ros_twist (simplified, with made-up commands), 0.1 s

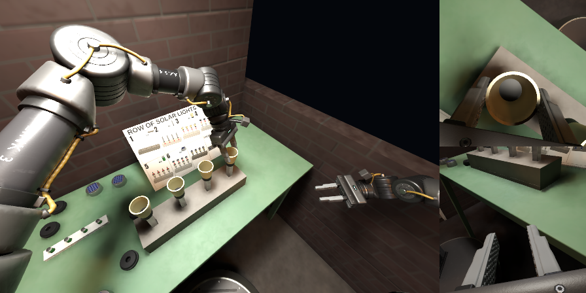R 425 -399 99, 7 95 -32, 100 -4 8, 35. L 541 -53 209, -17 -29 -94, -86 51 0, 54. Base. Camera 131 -2 663, 70 -1 -71, -2 -100 0

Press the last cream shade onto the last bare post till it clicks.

right_twist: {linear: {x: 0.000, y: 0.000, z: 0.000}, angular: {x: 0.00, y: 0.00, z: 0.00}}
right_gripper: {position: 0.035}
left_twist: {linear: {x: -0.004, y: 0.006, z: 0.000}, angular: {x: -0.02, y: 0.03, z: 0.00}}
left_gripper: {position: 0.070}
cmd_vel: {linear: {x: 0.000, y: 0.000}, angular: {z: 0.00}}
